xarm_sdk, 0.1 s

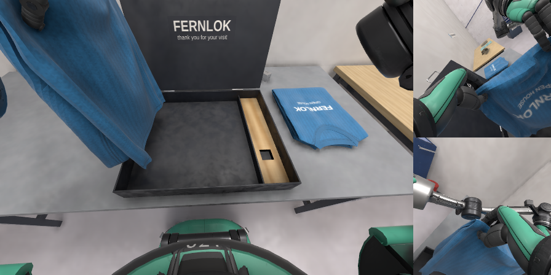R 352 186 415, 0 34 -94, -2 94 34, 4, tips 15 42 122, 20 61 126, 4 60 125, -12 57 122, -28 57 110. L 562 194 412, 0 -33 -94, -2 94 -33, 5, tips 16 -41 123, 21 -61 126, 4 -60 125, -13 -54 122, -27 -55 109. Base. Camera 145 -4 460, 58 -3 -81, -5 -100 1
right.set_servo_cartesian([351.6, 185.7, 414.5, 160.3, 0.1, -179.1])
right.set_gripper_position(33)
right.move_thumb(15.2, 41.7, 122.2)
right.move_index(19.9, 60.6, 125.5)
right.move_middle(4.4, 60.4, 124.5)
right.move_ring(-12.5, 56.9, 122.4)
right.move_little(-28.0, 57.3, 109.5)
left.set_servo_cartesian([562.0, 193.5, 411.9, -160.6, -0.4, -178.8])
left.set_gripper_position(43)
left.move_thumb(16.0, -40.6, 122.8)
left.move_index(21.3, -61.2, 126.0)
left.move_middle(4.3, -59.8, 125.1)
left.move_ring(-12.7, -54.0, 121.8)
left.move_little(-27.5, -55.5, 109.0)
base.move(0.0, 0.0, 0.0)

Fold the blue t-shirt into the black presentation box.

right.set_servo_cartesian([351.0, 185.9, 415.1, 160.2, 0.1, -179.1])
right.set_gripper_position(0)
right.move_thumb(18.3, 62.4, 112.2)
right.move_index(19.7, 44.0, 119.3)
right.move_middle(4.7, 54.9, 122.1)
right.move_ring(-12.3, 55.3, 121.8)
right.move_little(-27.8, 57.7, 109.5)
left.set_servo_cartesian([561.8, 193.3, 412.3, -160.6, -0.4, -178.8])
left.set_gripper_position(0)
left.move_thumb(18.2, -63.8, 111.9)
left.move_index(19.7, -44.6, 119.5)
left.move_middle(4.4, -52.2, 121.8)
left.move_ring(-12.6, -54.1, 121.7)
left.move_little(-27.4, -55.9, 109.0)
base.move(0.0, -0.2, 0.0)
